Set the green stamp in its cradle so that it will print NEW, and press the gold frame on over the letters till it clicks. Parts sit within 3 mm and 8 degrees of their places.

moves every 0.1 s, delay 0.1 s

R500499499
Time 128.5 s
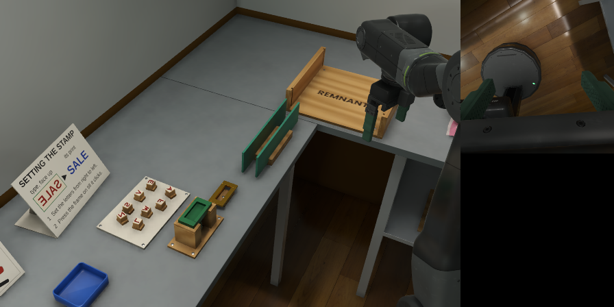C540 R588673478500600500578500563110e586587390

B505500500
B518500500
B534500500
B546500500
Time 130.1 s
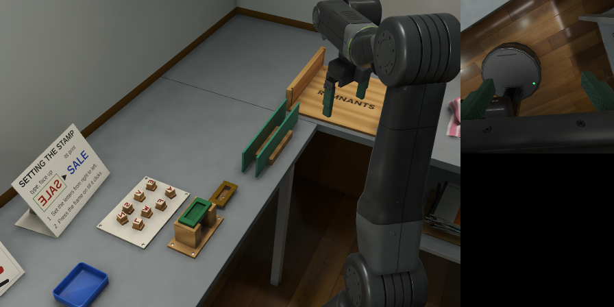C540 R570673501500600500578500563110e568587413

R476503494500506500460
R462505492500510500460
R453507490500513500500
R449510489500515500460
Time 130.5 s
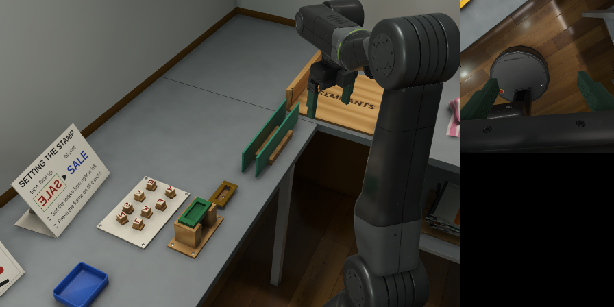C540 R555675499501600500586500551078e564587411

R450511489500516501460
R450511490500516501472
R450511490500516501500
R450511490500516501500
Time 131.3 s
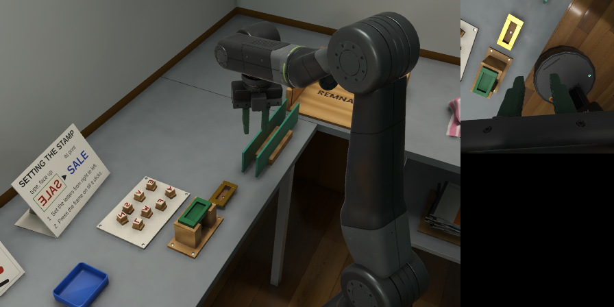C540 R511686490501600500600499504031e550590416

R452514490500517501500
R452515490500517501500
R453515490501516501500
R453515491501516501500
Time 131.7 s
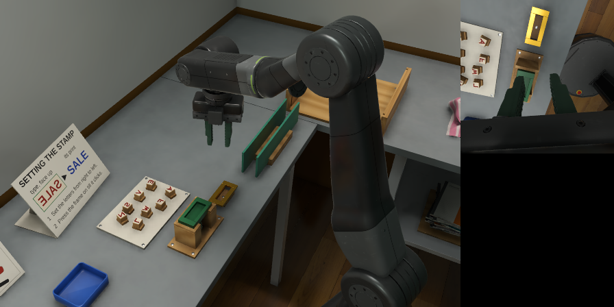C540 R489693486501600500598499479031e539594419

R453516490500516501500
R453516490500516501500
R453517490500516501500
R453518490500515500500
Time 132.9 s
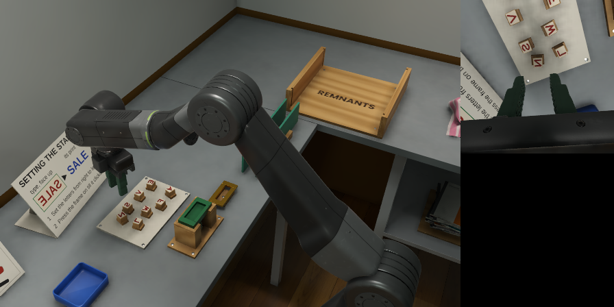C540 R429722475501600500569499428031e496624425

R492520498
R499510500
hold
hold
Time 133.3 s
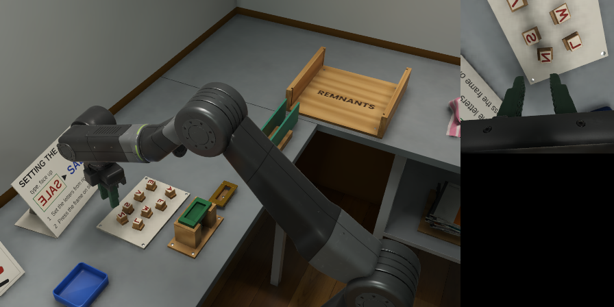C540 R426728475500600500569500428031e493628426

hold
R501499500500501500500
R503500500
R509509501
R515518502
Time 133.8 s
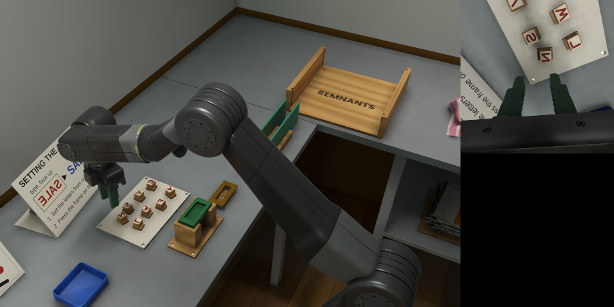C540 R427728475500600500569500427031e493628426

R514522501
R510522500
R505520500
R502517500
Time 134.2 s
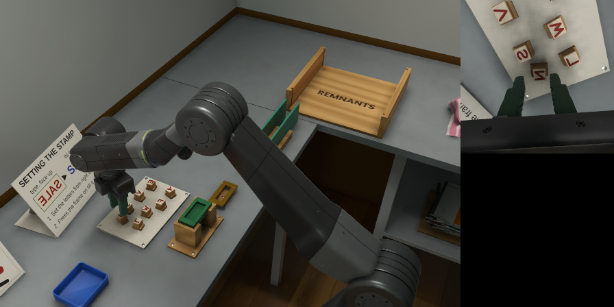C540 R432738475500600500569500427031e493630427

R501511500
R501506500
hold
hold
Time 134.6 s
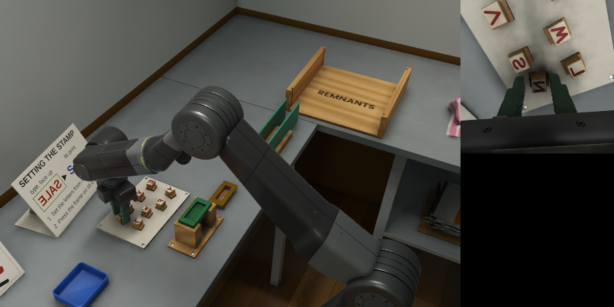C540 R431743475500600500569500427031e491631428

R501499500500500500468
hold
hold
hold
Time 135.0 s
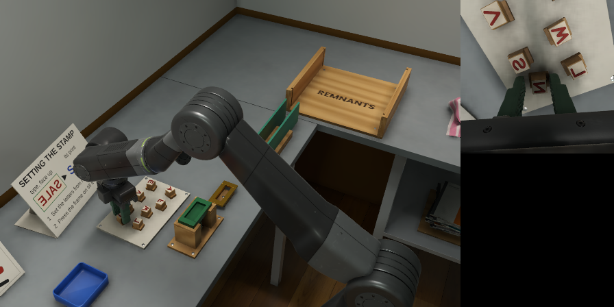C540 R431743475500600500569500427017e491632428

hold
hold
hold
R502499499
R503498499
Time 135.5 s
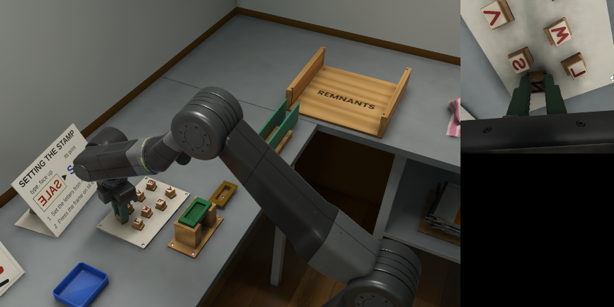C540 R432743475500600500569500427017e491631428

hold
hold
hold
R501489500
R504478499
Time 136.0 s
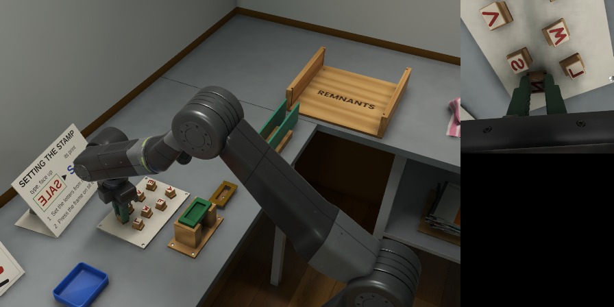C540 R432743475501600500569499427017e492630428

R518471498501498501500
R534471497500495500500
R543474496500493500500
R547479496500491499500
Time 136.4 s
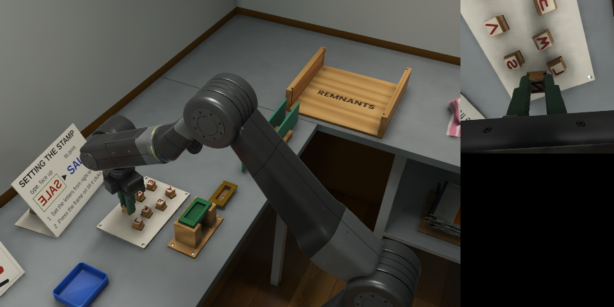C540 R441731474500600500572500431017e503618425

R548482496500490499500
R548484495500490500500
R549486495500490500500
R549487495500491499500
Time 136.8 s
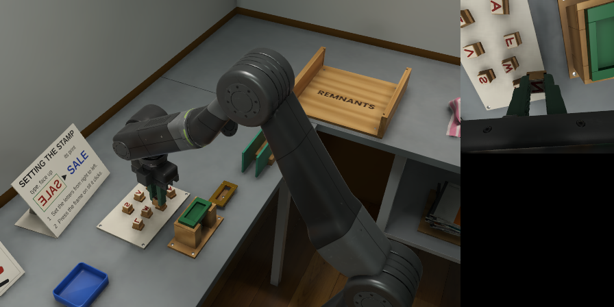C540 R462723472499600500582501443017e517605422

R547490496500493499500
R542494496500494499500
R528502497
R513509498
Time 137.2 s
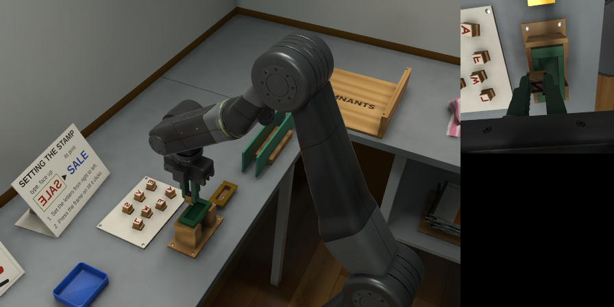C540 R481720470500600501587500452017e527599419

R504508499
R502502500
hold
hold
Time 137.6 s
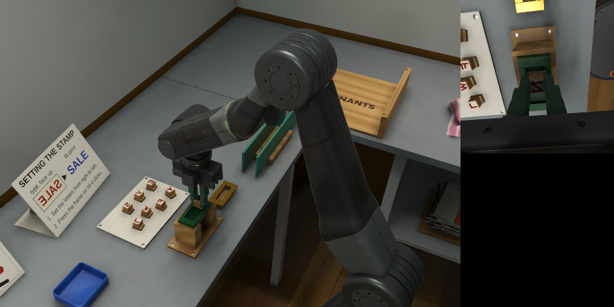C540 R483723470501600500587500451017e526600420

R500502500500499501500
R499504501
R500505501
R501505500
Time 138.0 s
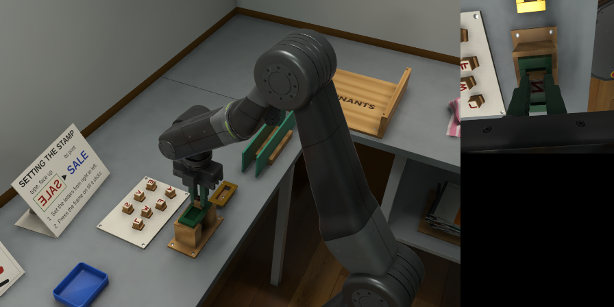C540 R482724471500600500588500452017e525600421

R502505500
R502504501
R501502501
R501501500
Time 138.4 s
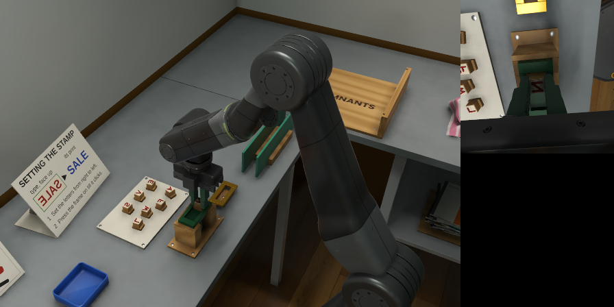C540 R483726471500600500588500452017e524601422

hold
hold
R501500499500500500514
hold
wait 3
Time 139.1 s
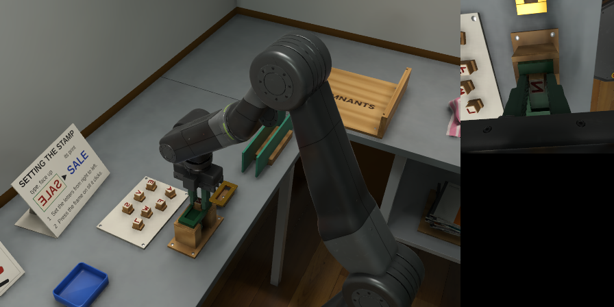C540 R482727471500600500588500452031e524601422

hold
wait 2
R501489500
R499480502
R489477511500499500500
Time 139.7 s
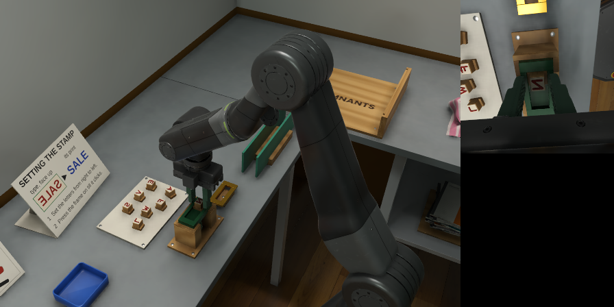C540 R482723471500600500588500452031e526600421

R476480522500498500500
R469492530500497500500
R467503533500496500500
R466510533500495500500
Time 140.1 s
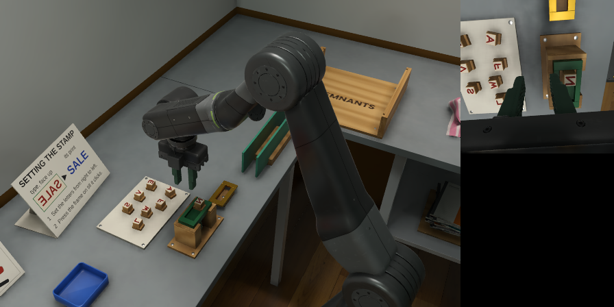C540 R470719483500600500590500456031e519606427

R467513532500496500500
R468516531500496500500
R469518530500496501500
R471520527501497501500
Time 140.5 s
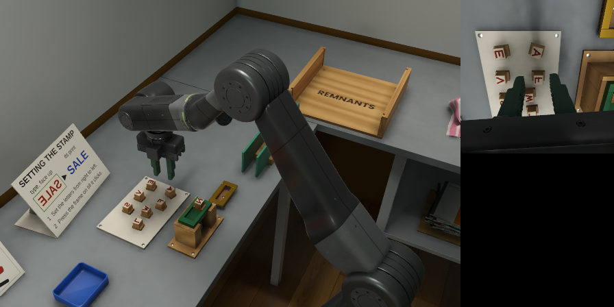C540 R455726498501600499593499462031e508620437

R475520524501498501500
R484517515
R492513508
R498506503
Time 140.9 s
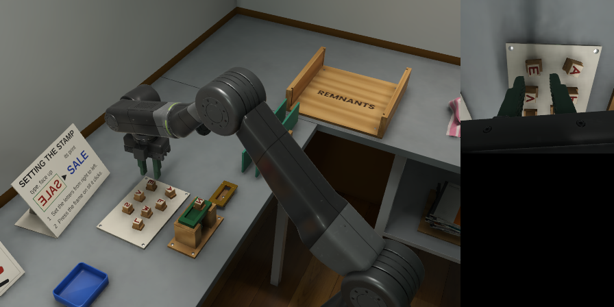C540 R447734505500600500593500464031e501631443

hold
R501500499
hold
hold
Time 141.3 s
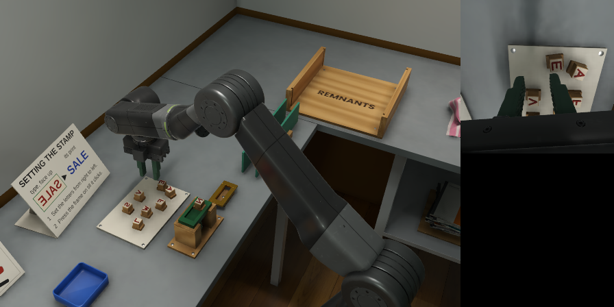C540 R447734505500600500593500464031e501632443

hold
R506497500500499500493
R512495499500498500500
R518493499500497500500
R520494499500497500500
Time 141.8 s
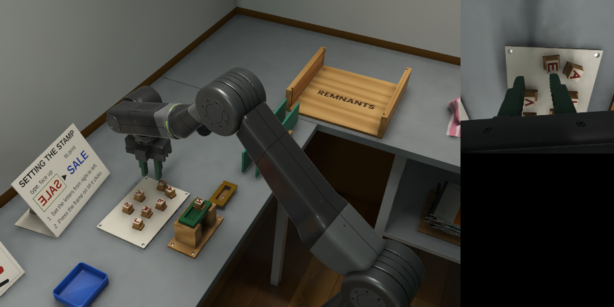C540 R450733505500600500594500466031e503628443

R514500499
R505506499
hold
R501501500
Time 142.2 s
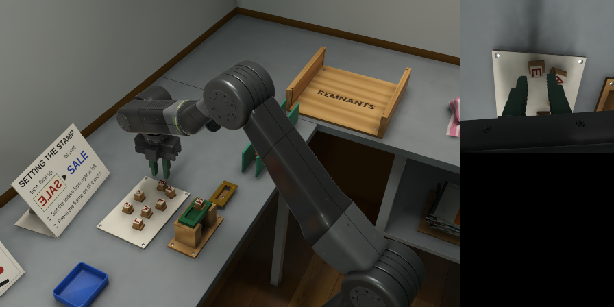C540 R455734505500600500595500468024e505627443

hold
hold
R500508499
R500516499
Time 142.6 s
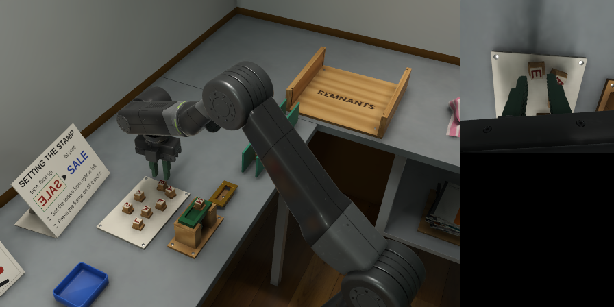C540 R455735505500600500595500468024e504628444

R500518499
R501514500
R501509500
R501505500
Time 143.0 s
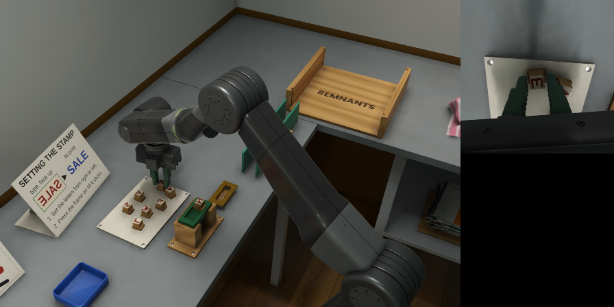C540 R454742505500600500595500468024e502631445

R501502499
hold
hold
R501499500500500500476
hold
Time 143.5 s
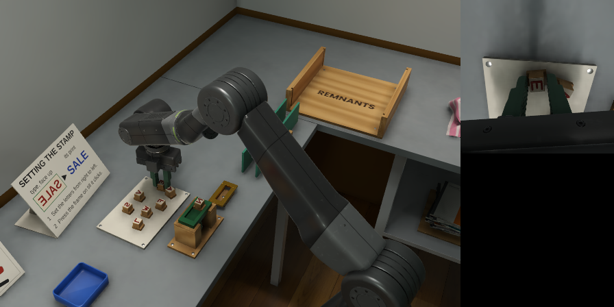C540 R454743505500600500595500468024e502631445

hold
hold
R501499499
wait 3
R501488500
